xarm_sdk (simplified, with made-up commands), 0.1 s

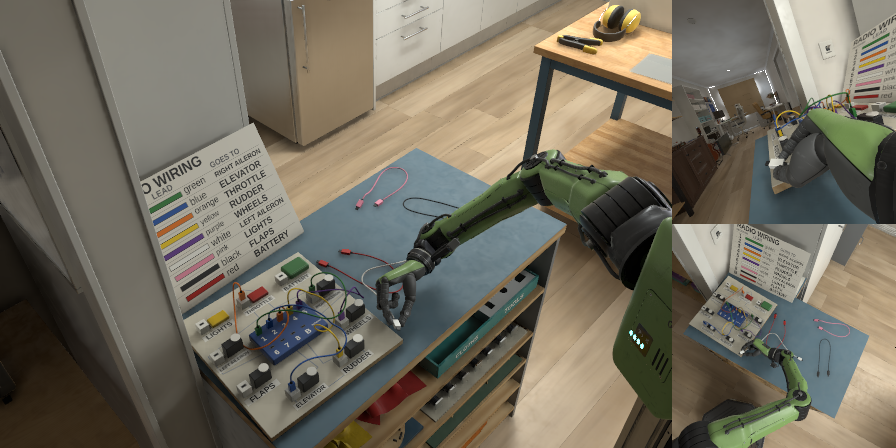R 337 -406 929, 30 83 -47, 94 -17 31, 2, tips 15 35 124, 16 59 126, 6 44 69, -10 40 61. Base. Camera 638 396 1941, -17 -73 -66, -96 26 -4
arm.set_servo_cartesian([337.0, -405.9, 928.6, 147.1, -55.8, 108.1])
arm.set_gripper_position(16)
arm.move_thumb(14.8, 34.7, 124.5)
arm.move_index(15.6, 59.1, 125.7)
arm.move_middle(6.3, 43.9, 68.6)
arm.move_ring(-9.9, 40.3, 60.8)
base.move(0.0, 0.0, 0.0)

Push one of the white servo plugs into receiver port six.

arm.set_servo_cartesian([337.3, -405.1, 932.5, 146.5, -56.2, 109.1])
arm.set_gripper_position(5)
arm.move_thumb(15.2, 39.5, 123.3)
arm.move_index(15.8, 54.8, 124.4)
arm.move_middle(6.3, 43.9, 67.6)
arm.move_ring(-9.9, 41.1, 60.3)
